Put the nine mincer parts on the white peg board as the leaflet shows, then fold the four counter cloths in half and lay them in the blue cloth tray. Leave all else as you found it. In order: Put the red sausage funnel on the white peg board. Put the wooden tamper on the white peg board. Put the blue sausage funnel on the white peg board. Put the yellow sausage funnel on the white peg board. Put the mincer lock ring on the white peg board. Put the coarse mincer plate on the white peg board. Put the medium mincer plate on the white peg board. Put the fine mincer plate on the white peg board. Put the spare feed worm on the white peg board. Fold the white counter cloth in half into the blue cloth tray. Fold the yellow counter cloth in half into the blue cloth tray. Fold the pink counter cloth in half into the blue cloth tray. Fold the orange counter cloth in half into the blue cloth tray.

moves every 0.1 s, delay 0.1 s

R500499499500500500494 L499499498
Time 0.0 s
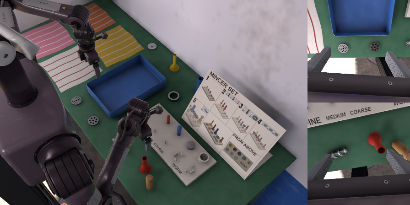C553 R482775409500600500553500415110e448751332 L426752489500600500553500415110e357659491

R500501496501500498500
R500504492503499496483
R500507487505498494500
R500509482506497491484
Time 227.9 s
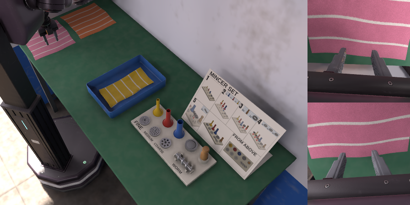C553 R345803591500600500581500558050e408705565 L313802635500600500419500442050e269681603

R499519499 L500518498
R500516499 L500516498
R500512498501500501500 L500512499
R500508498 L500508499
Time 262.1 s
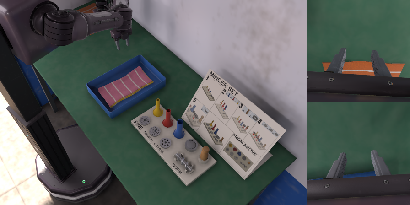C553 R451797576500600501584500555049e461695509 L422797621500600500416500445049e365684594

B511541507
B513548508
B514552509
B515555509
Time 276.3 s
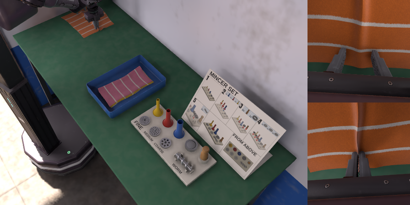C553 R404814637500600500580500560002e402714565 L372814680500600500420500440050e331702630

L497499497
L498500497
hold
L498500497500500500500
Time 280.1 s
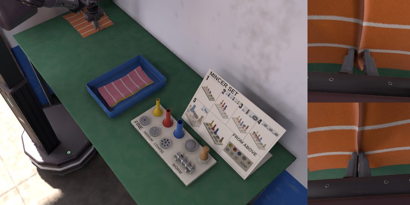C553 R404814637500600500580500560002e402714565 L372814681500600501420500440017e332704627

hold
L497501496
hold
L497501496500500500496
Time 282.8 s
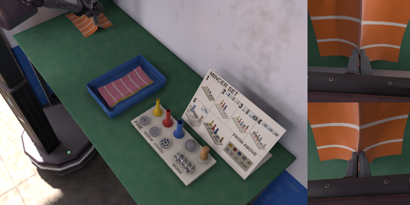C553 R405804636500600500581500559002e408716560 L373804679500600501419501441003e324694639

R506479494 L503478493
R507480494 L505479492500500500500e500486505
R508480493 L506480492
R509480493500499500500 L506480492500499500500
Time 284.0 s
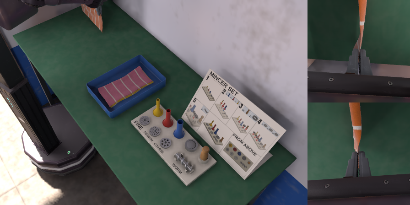C553 R414783631500600500579500561002e425703559 L381783673500600500421501439003e319680646

hold
hold
hold
hold
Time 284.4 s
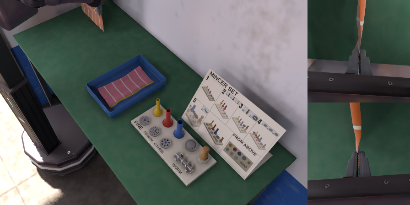C553 R414782631500600500579500561002e426702559 L381782673501600500421501439003e319679646

hold
R500500498
hold
hold
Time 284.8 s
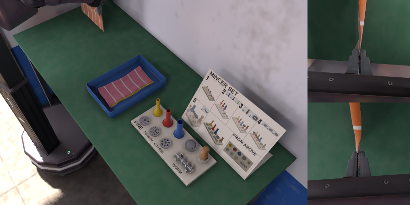C553 R415782631500600500579500562002e426702559 L381782673501600500421501439003e319679646

hold
hold
hold
hold
hold
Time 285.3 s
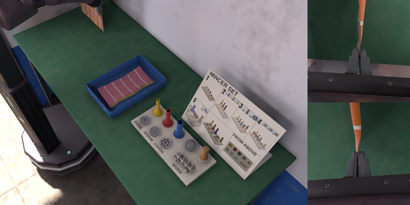C553 R415782631500600500579500562002e426702559 L381782673501600500421501439003e319679646

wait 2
B499495499
B496485498
L500498497 B492473496
B489463494
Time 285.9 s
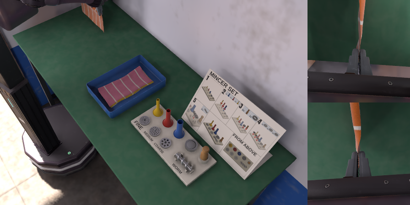C553 R416783629500600499579500561002e428702557 L382783671501600500420501439003e321679644

B486454493
R501499496 B484447492
B483443492
B483443492
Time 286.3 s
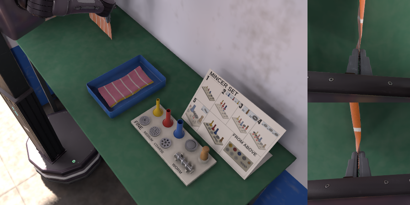C553 R431783609500600500580500560002e441702537 L398782652501600500419501441003e335679628

B484444492
B485448492
B487455493
B489464494
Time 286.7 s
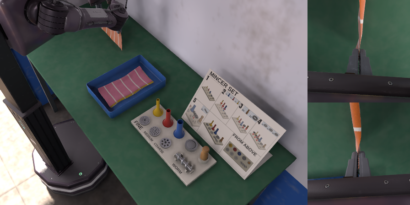C553 R448783586500600500582500558002e456702514 L417782630500600501418501443003e353679607

B492474496
B496486498
hold
hold
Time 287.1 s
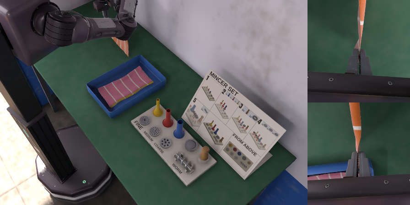C553 R457782574500600500582500557002e463702503 L426782618500600501417501444003e362679596

hold
hold
hold
hold
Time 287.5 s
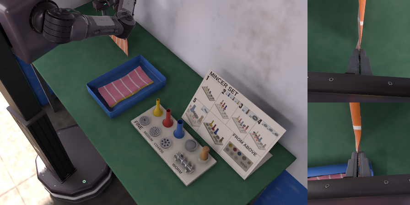C553 R456783576500600499582500557002e463702503 L425783620501600500417501444003e362679596

hold
hold
hold
hold
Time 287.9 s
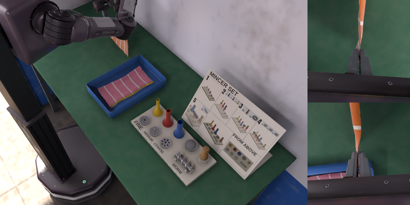C553 R457783575500600500582500557002e464702503 L426782619501600501417501444003e362679596

hold
hold
hold
hold
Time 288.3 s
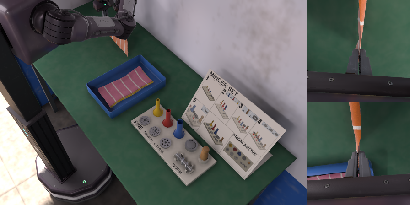C553 R456783575500600500582500557002e464702503 L425782619501600500417501444003e362679596

hold
R499495498501499499500 L497495497501499499500
R498489496501498498500e507491499 L495490494501498498500
R497484494502497498500e511485499 L493484491501497498500
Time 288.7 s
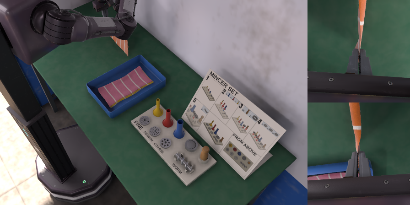C553 R457781575501600501582499557002e464702502 L425781618501600501418502443003e360679597

R497481494502496497500e512483497 L492480489502495498500
R498479492502494497500e513481496 L490478486502494497500
R499478490502493497500e514480494 L490479483502493497500
R502481488501491499500e514481492 L491482479501491498500
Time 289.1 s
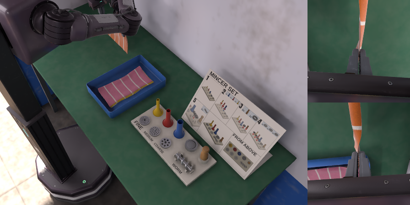C553 R456773572505600504577493563002e470695500 L421773613505600504423507437003e351675601

R506487486500490500500e513482491 L492488473500490500500
R509492485499489501500e512483490 L494492470499489501500
R510495484499489501500e511484490 L496495469498488502500
R510496484499489502500e510485490 L496497469498489502500
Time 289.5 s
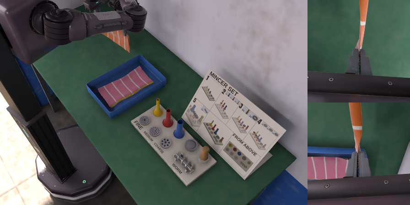C553 R459768566505600505566493575002e477687495 L418768602505600505434507425003e346673603

R509497485498488502500e508484492 L497497468498489502500
R509498485497489502500e506485495 L496498468498489502500e511497497
R509498486497489501500e505486496 L497498468498489501500e513493496
R509498486498489501500e504485496 L498498468497489501500e514493497
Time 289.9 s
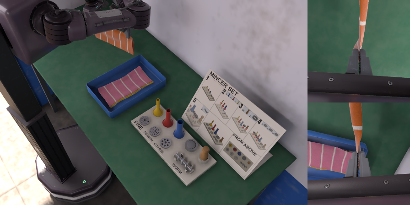C553 R463767560501600502553497585002e481680491 L417767588502600503448503415003e348674602

R507498486498489501500e503484497 L498498469497489502500e513495497
R507498486497489501500e502485499 L498498468497489501500e513497496
R507498487497489501500e501485500 L499499468497489501500e515495495
R507498487497489501500e501485500 L500499469497489501500e515498494
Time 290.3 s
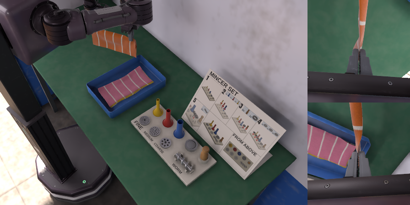C553 R467767554500600498537502593002e483673488 L417767574500600499463499407003e353671601

R507498488497489501500e500486501 L500498469497490501500e508501496
R507498487497490501500e501490500 L500499468497490501500e510509495
R506498488497490501500 L502499468497489501500e512509494
R506499488497490500500 L502499469496489501500e513499494
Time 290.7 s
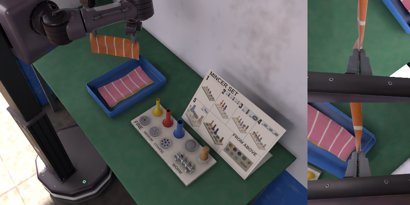C553 R471766549498600494521506597002e484667487 L418766560499600494479494403002e358672599

R507499488497490500500 L504498469496490500500e515496493
R506499487496489500500e499493503 L505499469496490500500e513504493
R507499487496490500500e498488504 L505499469496490500500e513507492
R507499488496490500500e497491505 L505499469496490500500e512508492
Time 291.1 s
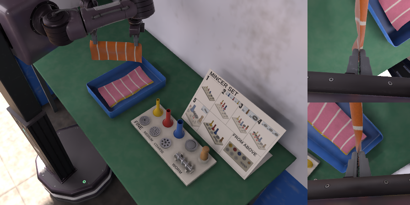C553 R474766544500599488505512599002e484664486 L421766547499599488495488401002e364672596

R507499488496490500500e498495504 L507499469496490500500
R507499488496490500500 L508499470496490500500
R507499488495490499500 L509500470496491499500
R507499487495491499500 L509500470495491499500
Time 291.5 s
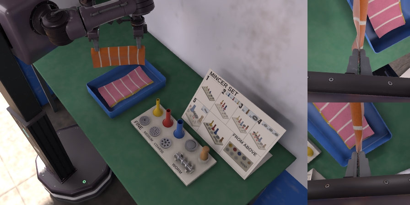C553 R478766538502598482490518598002e484661487 L424766533502598482510482402002e370676592

R507499488496491499500 L509499470495490499500
R506499487496490499500 L509499471496490499500
R506499487496490499500 L510499471496491499500
R506499488495491499500 L510500471495491499500e508515489
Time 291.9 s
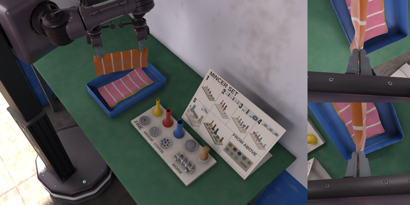C553 R482766533506597477476524594002e484659487 L429766520506597476524476406002e375681588

R505500488495491498500 L511500471495490498500e507516489
R504499488496490498500 L511499471496490498500
R504499487496490498500 L510499472496491498500
R505499487496491498500 L511500471496491498500
